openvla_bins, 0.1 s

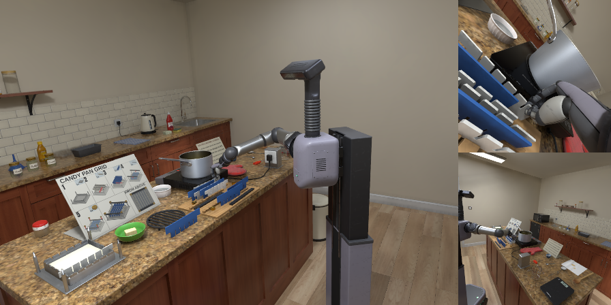R -78 150 1796, -3 94 34, -76 -25 60, 0, tips 12 35 103, 19 44 105, 4 44 105, -8 34 50. Base. Camera 657, -8 -96 -26

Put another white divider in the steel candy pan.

127 117 125 128 128 128 0 128 128 128 128 128 128 128 128 128 128 128 128 128 128 128
